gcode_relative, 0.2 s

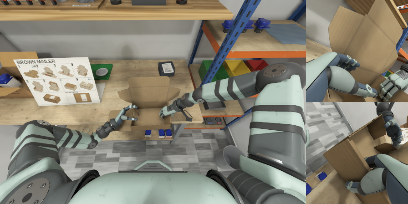R 432 -94 924, 13 -10 -99, -5 99 -11, 29, tips 13 27 105, 18 70 105, 3 69 105, -11 67 102. L 419 103 982, 5 -100 -6, -97 -4 -23, 59, tips 17 -5 107, 18 -76 106, 4 -78 105, -6 -82 102. Base. Head 0 56. Camera 123 0 1544, 56 0 -83, 0 -100 0

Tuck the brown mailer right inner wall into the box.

T1 G91 G1 X0.6 Y0.0 Z0.1 A0.0 B0.0 C0.0 S4.8
T1 M100 (thumb) 2.0 19.2 -8.3
T1 M100 (index) -0.9 -13.3 -2.0
T1 M100 (middle) 0.0 -6.2 -1.1
T1 M100 (ring) 1.0 -2.8 0.0
T2 G91 G1 X0.0 Y-0.4 Z0.0 A0.0 B0.0 C0.0 S62.0
